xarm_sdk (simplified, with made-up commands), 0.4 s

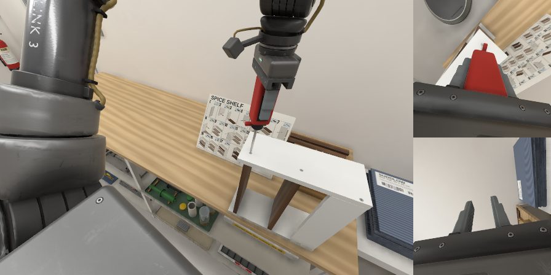R 250 -610 320, 99 -15 0, 0 0 -100, 32. L 461 160 480, 1 0 -100, 77 64 0, 42. Base. Head 38 42. Camera 118 51 695, 58 46 -67, 61 -79 0
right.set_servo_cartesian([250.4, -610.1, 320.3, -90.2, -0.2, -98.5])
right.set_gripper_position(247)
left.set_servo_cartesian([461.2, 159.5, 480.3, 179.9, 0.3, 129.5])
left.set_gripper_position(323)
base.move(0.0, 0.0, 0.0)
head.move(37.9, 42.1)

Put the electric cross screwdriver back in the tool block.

right.set_servo_cartesian([248.7, -610.0, 320.3, -90.1, -0.2, -98.6])
left.set_servo_cartesian([459.9, 159.8, 499.9, 178.7, 0.5, 129.6])
left.set_gripper_position(248)
base.move(-0.1, 0.0, 0.0)
